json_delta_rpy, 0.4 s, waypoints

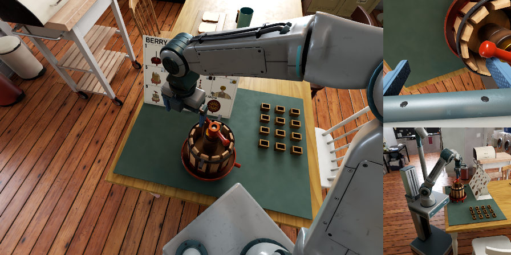R 143 468 272, 0 -2 -100, 38 -93 1, 110. Base. Head 52 61. Camera -36 203 763, 30 38 -87, 79 -61 0

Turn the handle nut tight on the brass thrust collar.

{"arm": {"position": {"x": 51.1, "y": -42.3, "z": -0.5}, "rotation": {"roll": 0.5, "pitch": 0.2, "yaw": 5.8}}, "base": {"forward": 0.1, "left": 0.0, "turn_left": 0.0}}
